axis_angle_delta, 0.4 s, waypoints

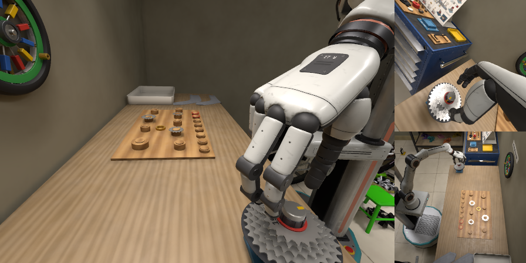R 475 602 151, 1 -1 -100, 89 46 1, 78, tips 21 17 176, 34 116 178, 9 116 178, -14 58 91, -30 55 84. Base. Camera 611 808 319, 1 -92 -39, -100 -3 3

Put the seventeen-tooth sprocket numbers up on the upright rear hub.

position: 7.5 -11.8 0.2; rotation: 0.02 -0.05 -1.00 2.0; gripper: 7.9; thumb: 0.0 0.0 0.0; index: 0.0 0.0 0.0; middle: 0.0 0.0 0.0; ring: 0.0 0.0 0.1; little: 0.1 0.0 0.0
base: 0.0 0.0 0.0
